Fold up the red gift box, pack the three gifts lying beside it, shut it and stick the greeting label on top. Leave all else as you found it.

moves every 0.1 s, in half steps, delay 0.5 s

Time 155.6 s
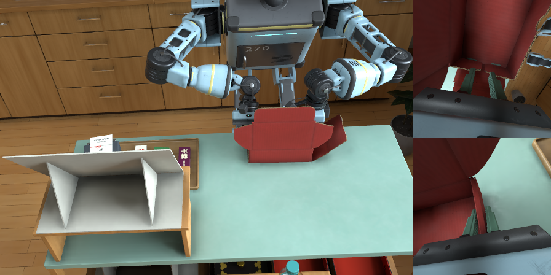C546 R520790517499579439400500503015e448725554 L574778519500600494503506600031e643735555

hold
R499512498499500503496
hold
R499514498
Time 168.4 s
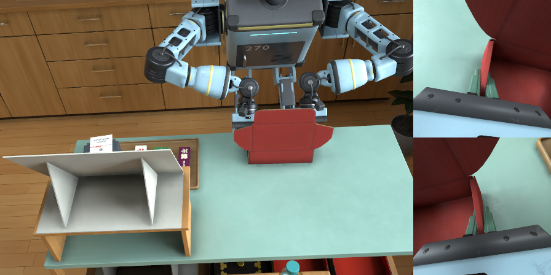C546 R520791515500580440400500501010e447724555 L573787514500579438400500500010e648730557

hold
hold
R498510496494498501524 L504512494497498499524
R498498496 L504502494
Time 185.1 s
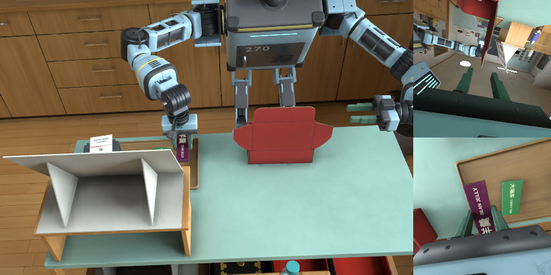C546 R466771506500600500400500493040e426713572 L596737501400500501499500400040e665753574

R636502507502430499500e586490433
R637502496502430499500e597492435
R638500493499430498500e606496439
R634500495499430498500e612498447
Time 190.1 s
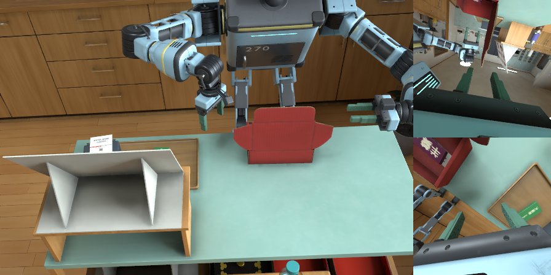C546 R484764524500600500433500426084e425711573 L596737501400500501499500400040e665753574

R410514463499562503500
R419512467499552503500
R430510473500536500500
R448508478500518500500
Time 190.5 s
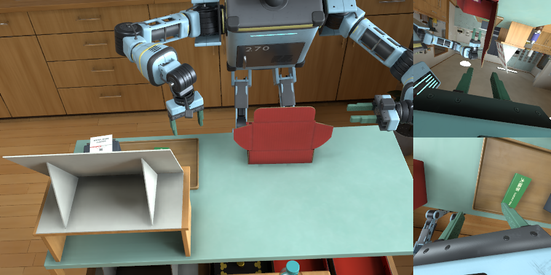C546 R464767517501600501406501467084e419713579 L596737501400500501499500400040e665753574

R464506484
R483502492
hold
R500500500
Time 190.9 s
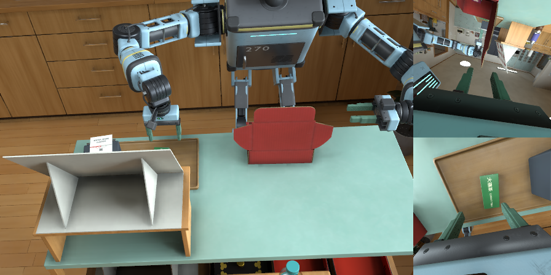C546 R448769510500600500400500503084e418715580 L596737501400500501499500400040e665753574

hold
R500506500
R499540498e500504500
R499574498
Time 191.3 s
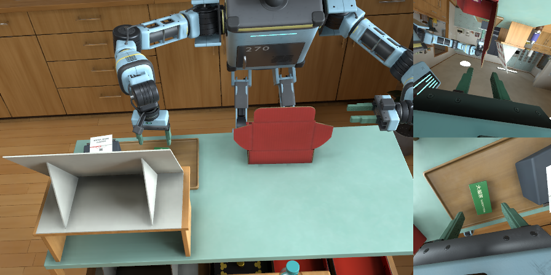C546 R442770508500600500400500508084e418716580 L596737501400500501499500400040e665753574

R501584497
R502574499
R500556500
R500538500
R500522500
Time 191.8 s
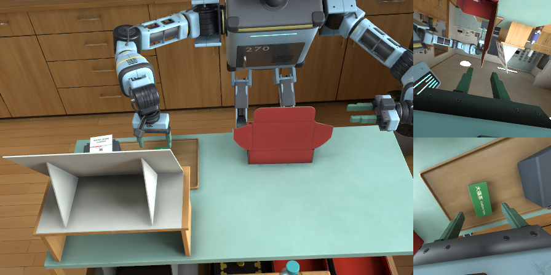C546 R441778508500600501400500508084e418718580 L596738501400500501499500400040e665753574

R500512500
R500506500
hold
hold
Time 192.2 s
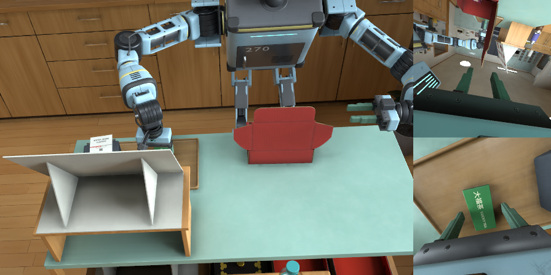C546 R442791508500600501400500508084e418723579 L596737501400500501499500400040e665753574

R500500500500500500462
hold
hold
hold
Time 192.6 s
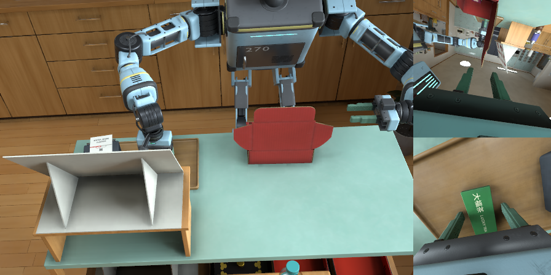C546 R442793508500600500400500508084e418724579 L596737501400500501499500400040e665753574

hold
hold
R500500500500500500491
hold
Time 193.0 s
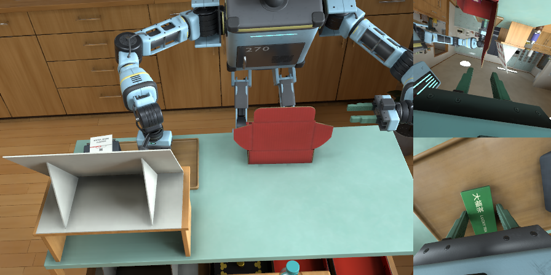C546 R442793508500600500400500508055e418724579 L596737501400500501499500400040e665753574

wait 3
R500484500
R500464500
R500426500e499472507
R504394503e501460506
R520384510500492500500e502456508
R541400521500482500500e504460505
R571432533500464500500
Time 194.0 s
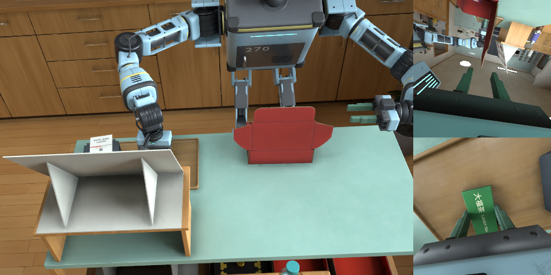C546 R442791508500600500400500508054e418723579 L596737501400500501499500400040e665753574

R596468545503448501500
R610490550503442501500
R612498551502440499500
R615502548500440500500e525488473
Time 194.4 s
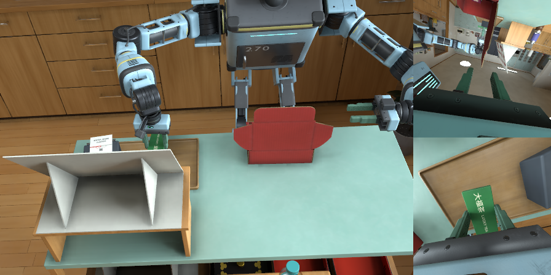C546 R444769509500600500400500503054e418714581 L596737501400500501499500400040e665753574

R616502541500440500500e536484463
R620502525502440499500e549482453
R623502513502442499500e567486440
R625500503502442499500e577488438
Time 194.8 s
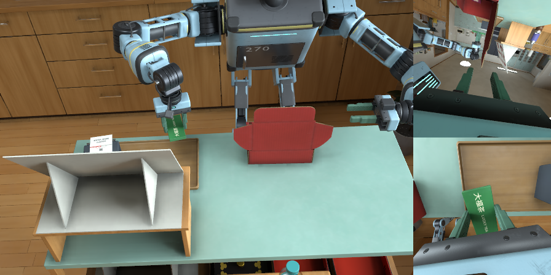C546 R462762517499600500404499472054e419712580 L596737501400500501499500400040e665753574

R624500497501440497500e585490440
R625500493499440498500
R623500493500442500500
R623500493500442500500
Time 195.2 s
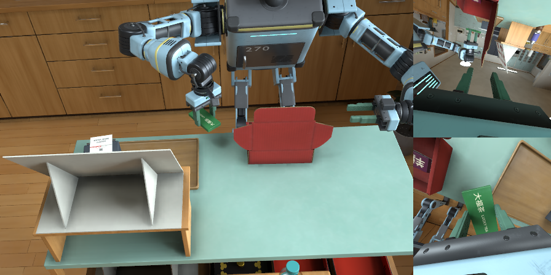C546 R490763526499600500430500428054e431708569 L596737501400500501499500400040e665753574

R621504494500446500500e602502463
R606516490499466498500e596502473
R583530488
R549538486
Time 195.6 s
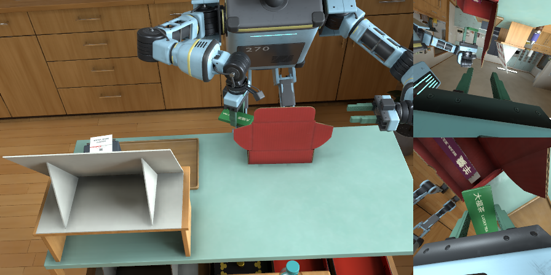C546 R517763525499600500468500405054e451707556 L596737501400500501499500400040e665753574

R518534487
R502524490
hold
hold
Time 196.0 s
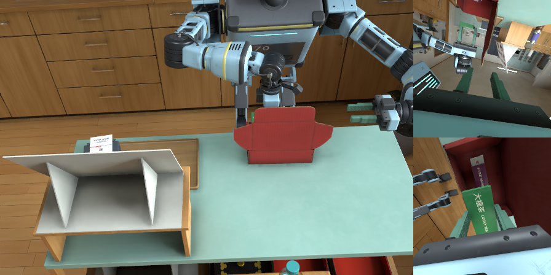C546 R541765523499600501500501400054e472709549 L596737501400500501499500400040e665753574

hold
R500524500
R500548500
R500560500
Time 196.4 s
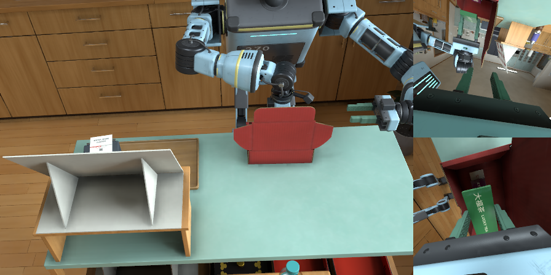C546 R546771521500600500499500400054e474712548 L596737501400500501499500400040e665753574

R500556500e505522496
R500542500
R500528500
R500516500
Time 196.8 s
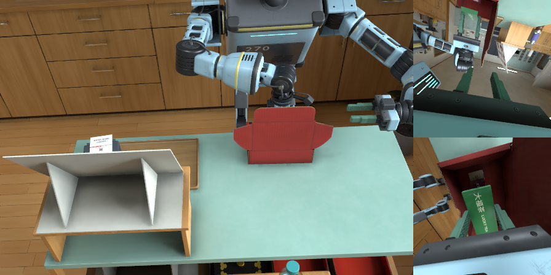C546 R546776521500600500499500400054e474715547 L596737501400500501499500400040e665753574

R500508500
hold
R500502500500500500517
hold
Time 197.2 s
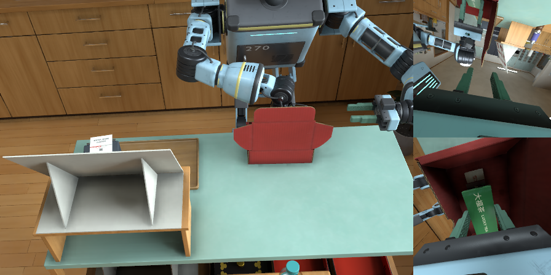C546 R546785521500600500499500400054e475719547 L596737501400500501499500400040e665753574

R500500500
hold
hold
hold
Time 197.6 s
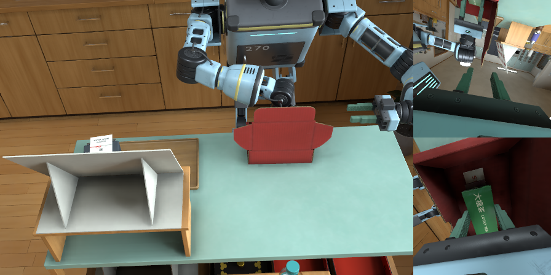C546 R546787521500600500499500400054e475720547 L596737501400500501499500400040e665753574

R499446503499500498500
R494392505499500494465
R470378507499500489500e449442519
R441398506501500484500e421456526
R408428501500500482500e388484535
R383454500500500482500e374502546 L494498501e496502500
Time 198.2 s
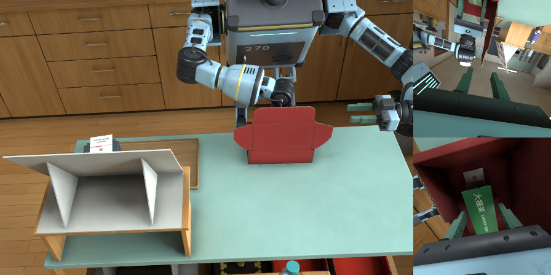C546 R546786521500600501499501400071e474718547 L596737501400500501499500400040e665753574

R370476501501500484500e371514556 L470504501e483522492
R373478498501500484500e386518562 L445502499e469534486
R385476476501500484500e413520554 L434498500e466530483
R403476448501500484500e448518535 L434498500
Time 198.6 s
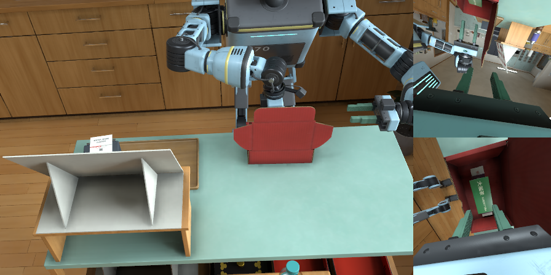C546 R540764522508600500499500400038e464710550 L596738501400500501499500400040e665754574

R449480414501500488500e503506496 L434500500
R496486396501500493500 L436502499
R526498428 L442502498
R538508473 L449500500
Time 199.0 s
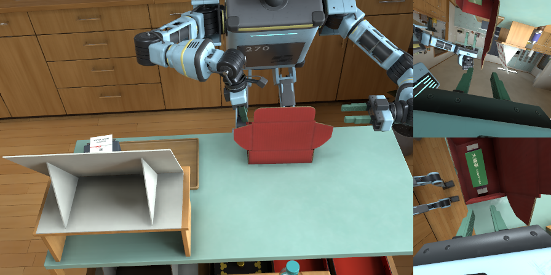C546 R510755522522597499499500400036e433713565 L588738501400500501499500400040e660758572

R540512497497500499500 L460498503
R538512500497500499464 L472498502500500500460
R524510500 L487500500
R511504499
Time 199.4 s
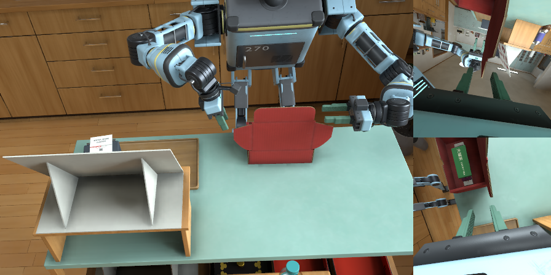C546 R501751506530595500499501400036e436713563 L575737501400500501499500400040e656760569

hold
hold
hold
hold
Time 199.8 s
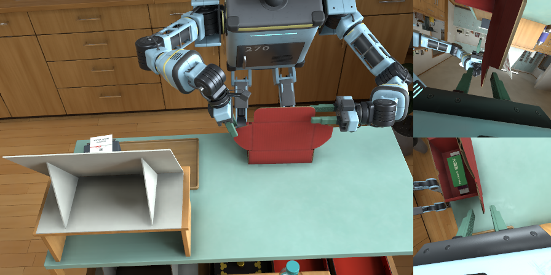C546 R509754502531595500499500400032e442714559 L566737501400500501499500400038e652761567

hold
L501502502494502501500
L502502508458502500500
L500504515419500501500
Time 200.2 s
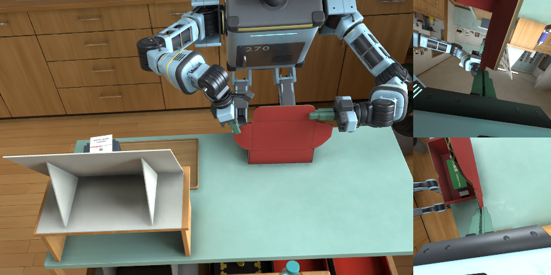C546 R510754502531595499499500400002e442715558 L565737501400500501499500400002e652761567

L501508517397500502500e494530511
L501512517391500503500e490532511
L500516515386500502500e485536511
L501520511386500502500e481536511
L501520506390500501500e477532508
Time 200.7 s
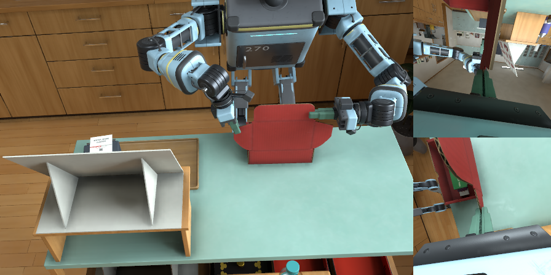C546 R510754502531595499499500400002e442715558 L566738503400500501499470405002e651763568

L501520502396500500500e477528507
L500518500408500501500e480524505
L499516498421500502500e482518504
L501512497443500500500
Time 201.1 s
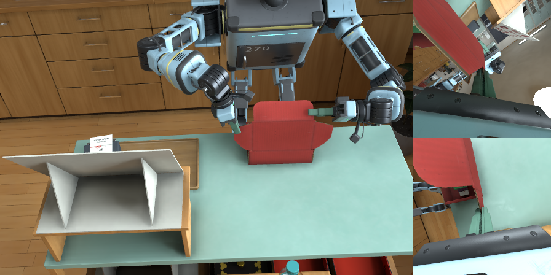C546 R510754502531595499499499400002e442715558 L566740506400500501500410457002e649771570

L501506497462500500500
L499504498482500500500
hold
L500500500
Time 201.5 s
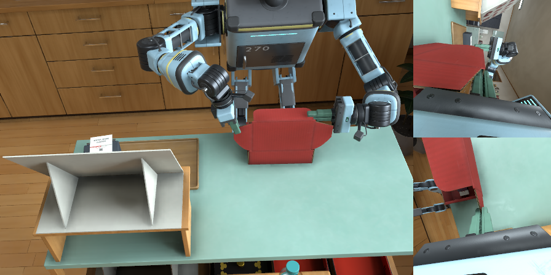C546 R510754502531595499499499400002e442715558 L566744506400500501500403524002e644776572

hold
hold
L500494500527500501500
L501488502551500500540
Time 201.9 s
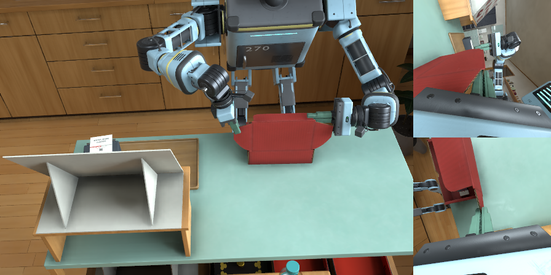C546 R510754502531595499499500400002e442715558 L566745506400501501500408540002e643777572

L501480502551500500540
L503476501539500499536
L509472500522500499500
L522474501
L542482500
L555490499496504497490
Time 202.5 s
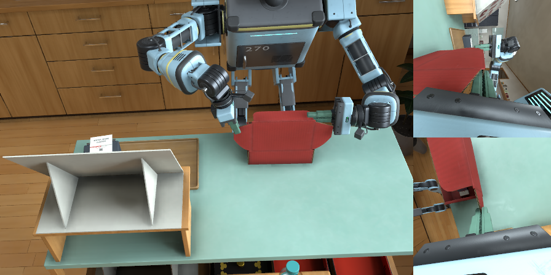C546 R510754502531595499499500400002e442715558 L566743506400500501500401517017e644775571

L546494494476518482500
L531494490454532468500
L521498488444540460500
L521506488442540456500
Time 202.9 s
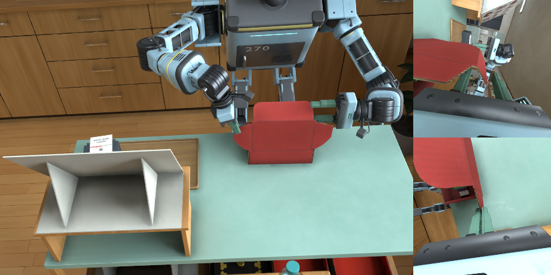C546 R510754502531595499499500400002e442715558 L569738506400500501500400503046e648772571

L519512489442540456500
L517518490442542456500
L511522490442542456500e486420480
L509524491442540456500e505422491
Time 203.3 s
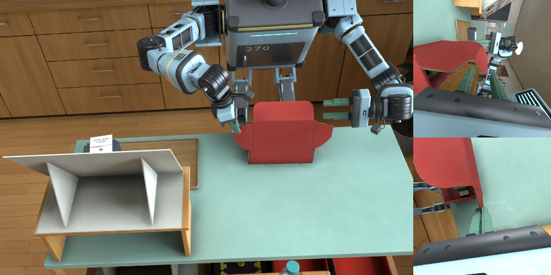C546 R510754502531595499499500400002e442715558 L578737505402514512489403521036e647763565

L511528495443540458500e511442499
L505528496443540458500e509454500
L500528496443540458500e513464505
L501528497446538459500
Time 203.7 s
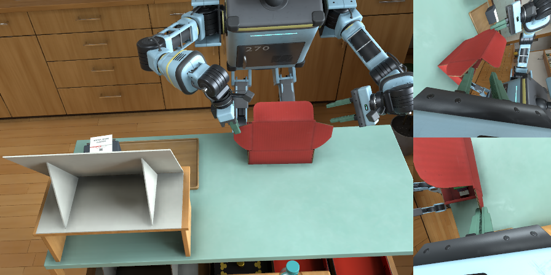C546 R510754502531595499499500400002e442715558 L582740502422556527475432569036e640740555

L499528498463526473500
L499526498482514486464
L497524499
L496518500497500499500
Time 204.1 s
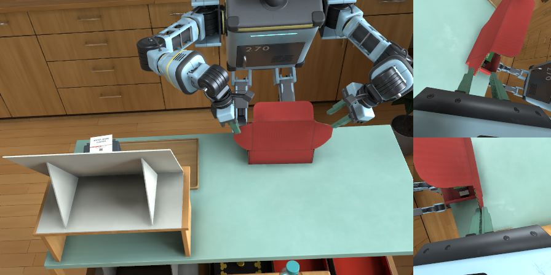C546 R510754502531595499499500400002e442715558 L583745501448583518484470594036e642731555

L496510500
R501500502500506500500 L497504504500494500500
R502500510500534500500e485486511 L497502512503468501500
R505498520500564500500 L495502522503438501500
